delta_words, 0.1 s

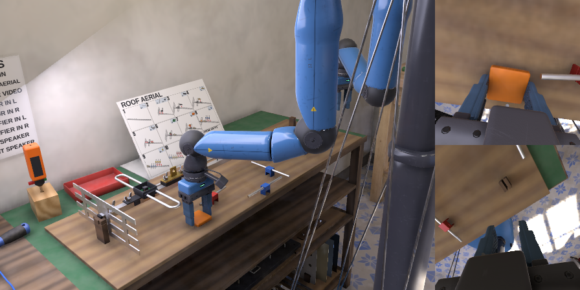R 468 499 1553, 0 100 0, 93 0 37, 36. L -82 636 1010, 0 100 0, 71 0 71, 56. Base. Camera 666, -2 38 92, 100 4 0

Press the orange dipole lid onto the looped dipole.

R left 6 down 10 away 25 ccw 3 L up 21 close 10 B500500500
